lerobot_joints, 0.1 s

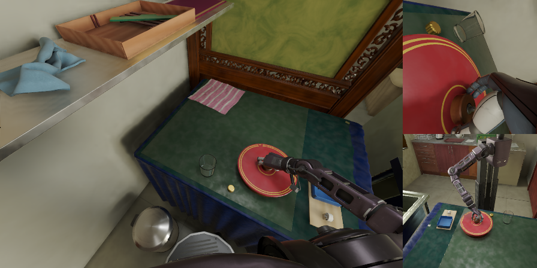R joints -12 63 -17 94 -101 26 116, 402 -365 78, 31 -23 -92, 60 80 0, 58, tips 12 4 104, 20 74 105, 5 75 105, -9 34 55, -18 33 50. Torso joints 824. Base. Camera 125 -15 725, 62 -9 -78, -15 -99 0
{"j1.pos": -11.7, "j2.pos": 62.5, "j3.pos": -16.5, "j4.pos": 94.0, "j5.pos": -100.6, "j6.pos": 25.5, "j7.pos": 115.5, "grip.pos": 72, "thumb_x.pos": 12.4, "thumb_y.pos": 3.7, "thumb_z.pos": 104.5, "index_x.pos": 20.5, "index_y.pos": 73.9, "index_z.pos": 105.1, "middle_x.pos": 4.9, "middle_y.pos": 74.7, "middle_z.pos": 105.1, "ring_x.pos": -8.6, "ring_y.pos": 34.1, "ring_z.pos": 55.5, "little_x.pos": -18.2, "little_y.pos": 32.7, "little_z.pos": 50.3, "t1.pos": 823.9, "forward.pos": 0.0, "left.pos": 0.0, "turn_left.pos": 0.0}

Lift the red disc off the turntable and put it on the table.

{"j1.pos": -11.7, "j2.pos": 62.5, "j3.pos": -16.5, "j4.pos": 94.0, "j5.pos": -100.5, "j6.pos": 25.5, "j7.pos": 115.4, "grip.pos": 68, "thumb_x.pos": 12.5, "thumb_y.pos": 6.8, "thumb_z.pos": 104.5, "index_x.pos": 20.0, "index_y.pos": 70.5, "index_z.pos": 105.0, "middle_x.pos": 4.9, "middle_y.pos": 71.7, "middle_z.pos": 105.0, "ring_x.pos": -8.6, "ring_y.pos": 34.1, "ring_z.pos": 55.5, "little_x.pos": -17.7, "little_y.pos": 32.8, "little_z.pos": 49.8, "t1.pos": 823.9, "forward.pos": 0.0, "left.pos": 0.0, "turn_left.pos": 0.0}
